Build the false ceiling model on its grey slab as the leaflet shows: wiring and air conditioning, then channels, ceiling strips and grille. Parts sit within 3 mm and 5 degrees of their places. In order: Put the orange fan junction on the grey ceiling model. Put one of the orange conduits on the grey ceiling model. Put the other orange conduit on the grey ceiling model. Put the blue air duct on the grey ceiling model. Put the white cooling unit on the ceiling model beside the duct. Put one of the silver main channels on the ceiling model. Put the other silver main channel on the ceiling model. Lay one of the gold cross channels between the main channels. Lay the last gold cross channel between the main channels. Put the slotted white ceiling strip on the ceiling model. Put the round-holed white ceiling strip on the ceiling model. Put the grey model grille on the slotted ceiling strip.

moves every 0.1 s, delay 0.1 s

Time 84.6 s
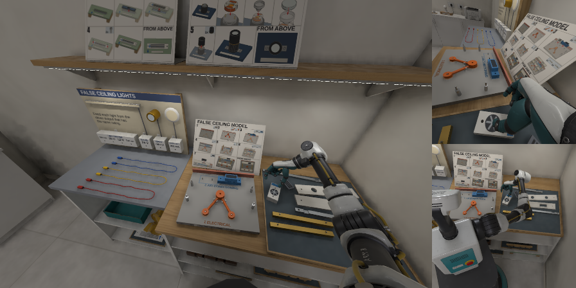C536 R574645366473590466422500563037t515512624i515583626m506543573r490540566l479539559e592601290

R508500490501484499500
R506507492501489499500
R503512495
R500510497
hold
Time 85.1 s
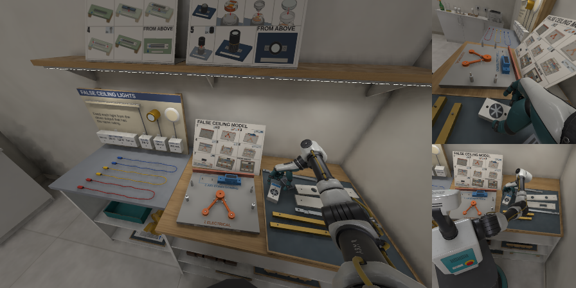C536 R577649363479590463413500549041t515509624i515585626m506544574r490540566l479539560e588601295

hold
hold
R500498498500499500500
hold
hold
hold
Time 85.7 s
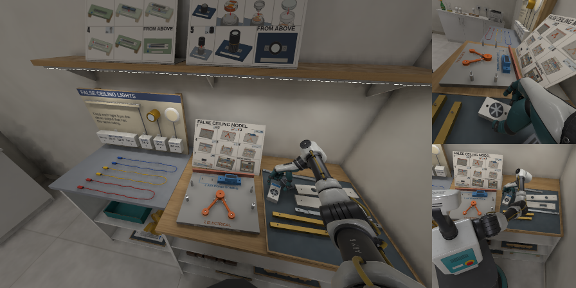C536 R577650363479591463412500548041t515509624i515585626m506544574r490540566l479539560e587601295

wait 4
R499498498
hold
hold
R499504497
R498510497
R498516497500501500500
R498517498
R499515498
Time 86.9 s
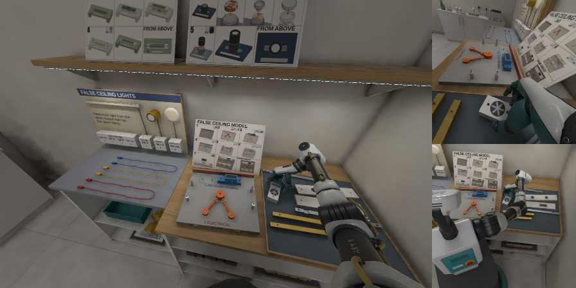C536 R577655362479590463413500549041t515509624i515585626m506544574r490540566l479539560e585602296

R498511498
R498506498
hold
hold
hold
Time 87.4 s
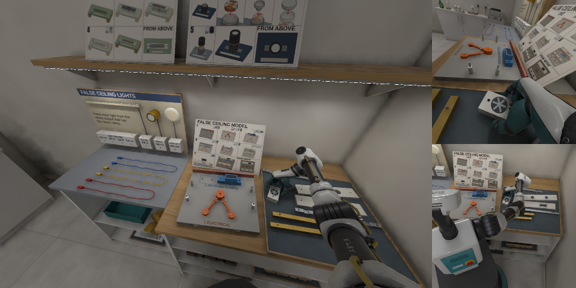C536 R577659362479590463413500549041t515509624i515585626m506544574r490540566l479539560e584603297

hold
Rt500505500i500497500
hold
Rt500505500i500496500
Rt500504500i500496500
Ri500496500
Rt500503500i500495500
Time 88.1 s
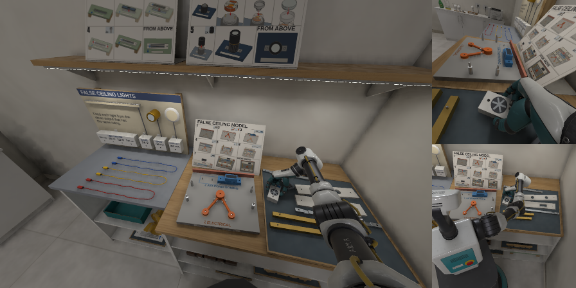C536 R577659362479590463413500549032t515515624i515580626m506544574r490540566l479539560e584603297

Rt500503500i500495500
Rt500499500i500499500
Rt500505499i500494499r500500499l500500499
Rt501511498i501489498m500500497r500500497l500500497
Rt501515498i501485498l501500497
Rm500500497r500500497
Rt501516498i502485498m500500497r500500497l501501497
Ri502485497m500500497r500500497
